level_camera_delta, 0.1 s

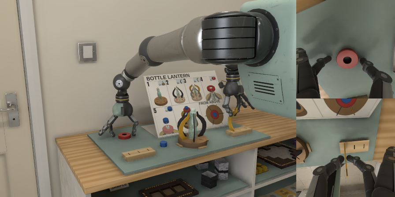R 380 341 1223, 5 100 0, 88 -5 47, 5, tips 0 -13 145, 23 100 131, 0 10 147, -23 102 129. L -118 426 1205, 0 100 0, 100 0 9, 74, tips 0 47 145, 23 -100 132, 0 -45 147, -23 -102 130. Base. Camera 458, 0 22 98, 100 1 0

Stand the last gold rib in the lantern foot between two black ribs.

R500500500500500500495t500504500i500503497m500496500r500500500 L500500500500500500501t500500500i500497497m500500500r500498499 B500500500
